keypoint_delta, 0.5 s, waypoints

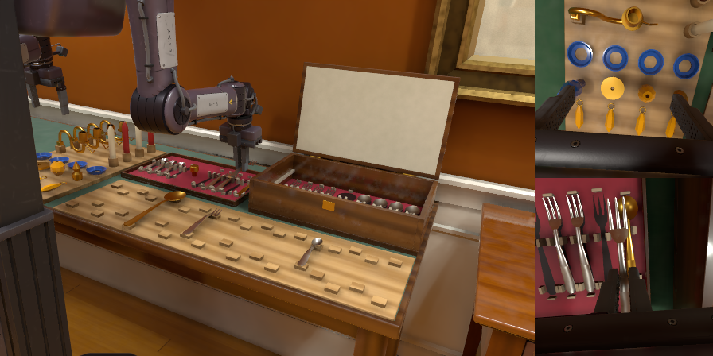R -52 411 1166, 6 99 12, 89 0 -45, 10. L -628 290 1268, 2 99 15, 90 5 -42, 110. Base. Camera 495, 2 36 93, 100 -5 0

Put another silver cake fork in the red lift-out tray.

R484523530503500497495500501 L500500500499500500499500500 B500500500
